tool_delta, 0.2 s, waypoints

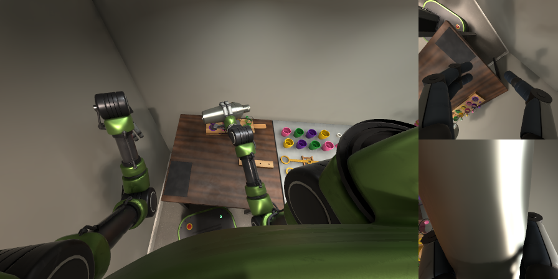R 68 595 533, -26 0 96, 1 -100 0, 35, tips 0 -36 143, 12 16 143, -12 17 143. L -328 562 364, -1 100 0, -66 -1 75, 56, tips 0 37 146, 12 -35 146, -12 -35 146. Base. Head -15 60. Camera 884, 0 87 50, 100 0 0

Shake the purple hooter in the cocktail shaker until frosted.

R577501494500516499485t500536489i500475489m500470486 L503502501500500500501t500500499i500499500m500499500 B500500500 E500500
